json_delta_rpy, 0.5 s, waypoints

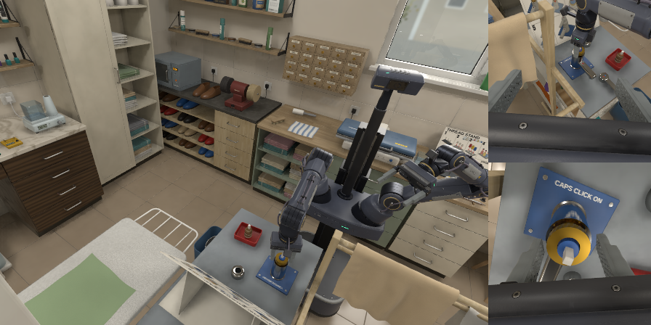R 627 -123 114, 0 0 -100, 43 -90 0, 61. L 392 140 428, 65 -54 -53, -64 -77 0, 110. Base. Camera 1275 0 993, -73 -37 -58, -51 86 9

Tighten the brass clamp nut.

{"right": {"position": {"x": -0.1, "y": 1.1, "z": 0.2}, "rotation": {"roll": 0.0, "pitch": 0.2, "yaw": 27.6}}, "left": {"position": {"x": -0.1, "y": 0.0, "z": 0.1}}}
